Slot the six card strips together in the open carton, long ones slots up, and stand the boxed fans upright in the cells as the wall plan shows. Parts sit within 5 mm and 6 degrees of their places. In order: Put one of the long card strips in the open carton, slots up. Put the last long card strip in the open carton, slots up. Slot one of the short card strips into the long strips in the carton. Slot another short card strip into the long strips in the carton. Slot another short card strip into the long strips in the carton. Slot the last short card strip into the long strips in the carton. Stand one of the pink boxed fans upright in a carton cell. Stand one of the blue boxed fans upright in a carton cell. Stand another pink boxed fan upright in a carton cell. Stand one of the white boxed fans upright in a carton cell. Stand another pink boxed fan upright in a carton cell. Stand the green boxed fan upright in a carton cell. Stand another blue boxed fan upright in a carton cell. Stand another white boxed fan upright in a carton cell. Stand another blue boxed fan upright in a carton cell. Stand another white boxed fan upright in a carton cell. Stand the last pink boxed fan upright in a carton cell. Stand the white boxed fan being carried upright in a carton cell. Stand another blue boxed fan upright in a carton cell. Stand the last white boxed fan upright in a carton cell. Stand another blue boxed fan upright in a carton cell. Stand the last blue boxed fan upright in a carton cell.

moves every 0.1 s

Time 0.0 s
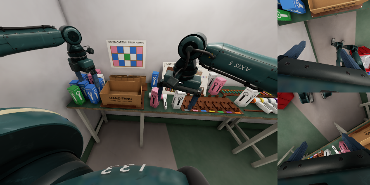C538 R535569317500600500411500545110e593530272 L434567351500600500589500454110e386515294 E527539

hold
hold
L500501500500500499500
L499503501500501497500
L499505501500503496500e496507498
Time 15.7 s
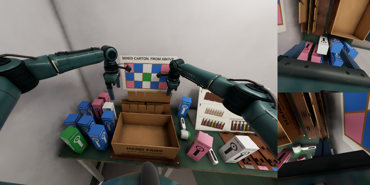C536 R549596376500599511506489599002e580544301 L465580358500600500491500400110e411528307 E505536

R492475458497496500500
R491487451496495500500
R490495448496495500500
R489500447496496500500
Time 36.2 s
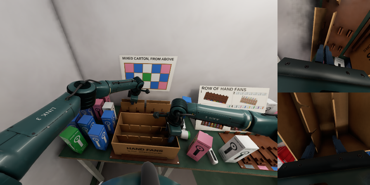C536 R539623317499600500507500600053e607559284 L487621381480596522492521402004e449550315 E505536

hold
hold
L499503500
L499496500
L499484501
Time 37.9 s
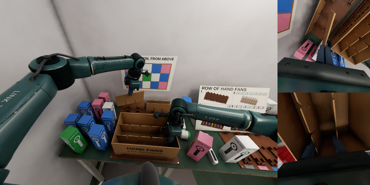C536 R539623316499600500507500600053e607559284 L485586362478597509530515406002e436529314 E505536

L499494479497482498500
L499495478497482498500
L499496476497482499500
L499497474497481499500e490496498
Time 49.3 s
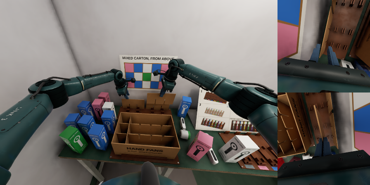C536 R535594368479598508503492600002e585546299 L479609386523595523492526404024e424547313 E505536

R498490483498484500500 L500501500
R498492485498482499500
R497494484499482499500
R498495483499482500500
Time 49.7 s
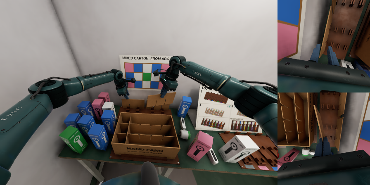C536 R534590361479598501477494597002e587545298 L479610386523595523492526404024e424547313 E505536

R499496482499482500500
R499497481499482499500
R498498478499482499500
R497498477499482500500
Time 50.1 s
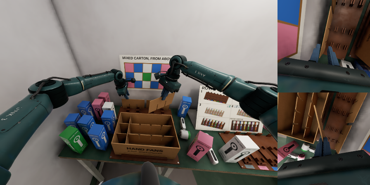C536 R533588352481598495451495587002e590545297 L479610386523595523492526404024e424548313 E505536

R498499475498483499500
R498500475499483499500
R498500474499482499500
R498499474499482500500
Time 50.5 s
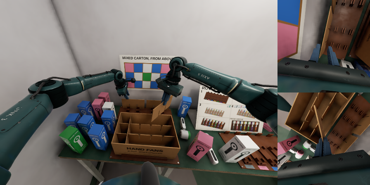C536 R532588341484598489430497571002e594546295 L479610386523595523492526404024e423548313 E505536

R498499475498482500500
R499500475498482499500
R498500475499483499500
R498500476499484499500
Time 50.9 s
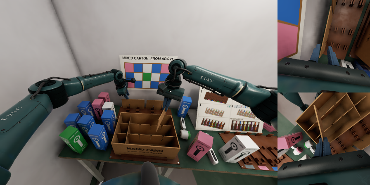C536 R532588330489598483413498549002e597546293 L479610386523595523492526404024e424548313 E505536

R499500479499486500500
R499500482499488500500
R499500486499490499500
R499502491499493499500
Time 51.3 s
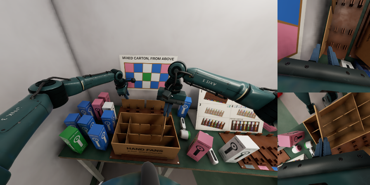C536 R531588322493598481405500532002e598547293 L479610386523595523492526404024e423548313 E505536

R499504495500496500500
R500506498
R500504500
hold
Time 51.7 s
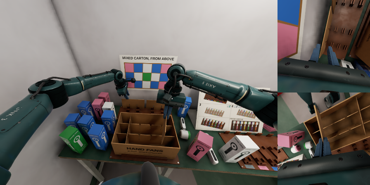C536 R531590320494598480404500528002e598548292 L479610386523595523492526404024e423547313 E505536

hold
hold
R500504500 L505503501500500500495
R500509500 L510507501
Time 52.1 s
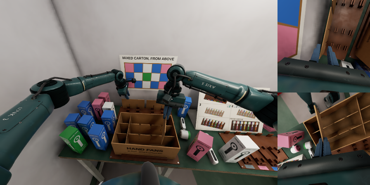C536 R531591320494598480404500528002e598548292 L480611386523595523492526404019e424548313 E505536

R501511501500499500500 L517513502
R501510501500497500500 L520517503e522506503
R500509500500493500500 L516519504
R500507500500489500500 L509518505
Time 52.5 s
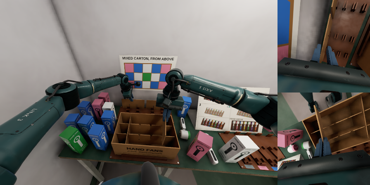C536 R531595321495598480402499521002e598550292 L487618388523595523492525404019e433551314 E505536

R500507500500487500500 L505517504
R500509500500488500500 L503513503500500500481
R500518500500493500500 L502507501
R500526500
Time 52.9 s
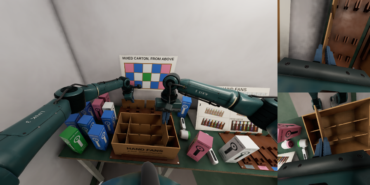C536 R531602321498598479400499507002e596552293 L488623389523595523492525404008e438555314 E505536

R500527500
R501523500
R500518500
R500514500
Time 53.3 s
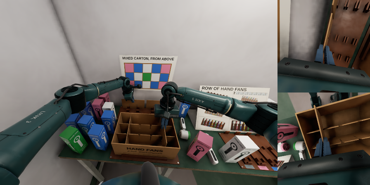C536 R531611320498598479400499507002e596557292 L488623389523595522492524403006e438555314 E505536

R500514500
R500517500
R500521500
R500522500
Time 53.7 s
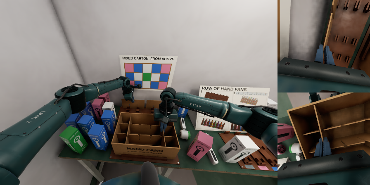C536 R531619321498598479400499507002e596560291 L488623389523595522492524403006e438555314 E505536

R500517500
R500510500
R500505500
hold
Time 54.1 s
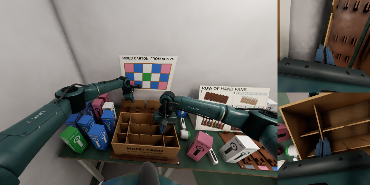C536 R531623321498598479400499507002e595563291 L488623389523595522492524403006e438555314 E505536

hold
R500501499500499500522
hold
hold
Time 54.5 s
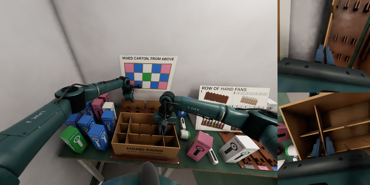C536 R531623320498598479400499507019e595563291 L488623389523595522492524403006e438555314 E505536

hold
hold
hold
hold
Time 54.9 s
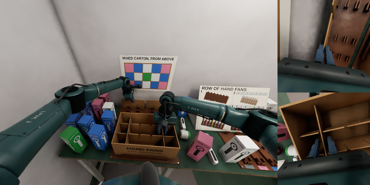C536 R531623320498598479400499507024e595563291 L488623389523595522492524403006e438555314 E505536

hold
R500497500 L500497501
R500491500 L500491501
R500482501 L500482501
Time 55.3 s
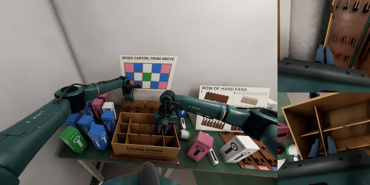C536 R531621320498598479400499506024e595562290 L488623388523595521492523403006e438555313 E505536

R500472503 L500469501
R500470507501503500500 L500452500
R500478513501507501500 L500452497e485472501
R500488518501511502500 L502455490
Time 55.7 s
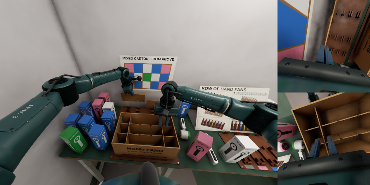C536 R531611325495598480401498514024e595557292 L488604387523595523492526404002e433546314 E505536

R500493516502515502500 L505453481
R499496516503518502500 L505458475499497500500
R500498520503519502500 L505470475499493499500
R500499524502518502500 L504483478498488498500
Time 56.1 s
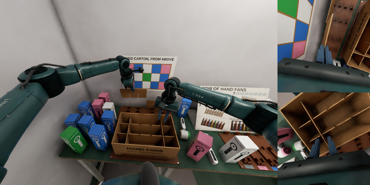C536 R531609334488598486408494540024e595557293 L490589377522595524500525403002e425536313 E505536

R500498525503518502500 L503490481496484498500e493487497
R500497525503518502500 L503493483496483498500
R501498525503518503500 L504494483497482498500
R501498525503518503500 L503496481497482498500
